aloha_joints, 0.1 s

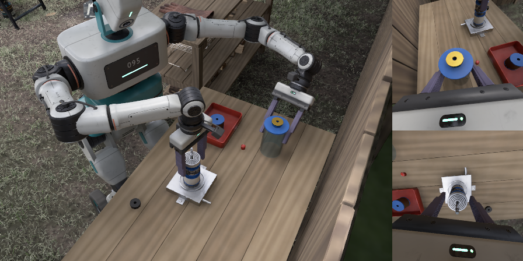R joints 109 14 -97 80 -72 92 -124, 486 -38 918, 0 0 -100, 14 -99 0, 76. L joints 76 60 -68 76 121 -77 -64, 555 266 887, 16 -69 -71, -97 -23 0, 75. Torso joints 242. Base. Camera 1009 -464 1819, -51 43 -74, 65 76 0
[1.335, 1.039, -1.194, 1.327, 2.108, -1.338, -1.118, 0.59, 1.899, 0.253, -1.688, 1.390, -1.251, 1.601, -2.158, 0.59, 0.242, 0.000, 0.000, 0.000]

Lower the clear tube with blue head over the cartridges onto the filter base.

[1.363, 1.036, -1.183, 1.359, 2.101, -1.349, -1.066, 0.54, 1.953, 0.236, -1.647, 1.335, -1.211, 1.674, -2.179, 0.59, 0.242, 0.000, 0.000, 0.000]
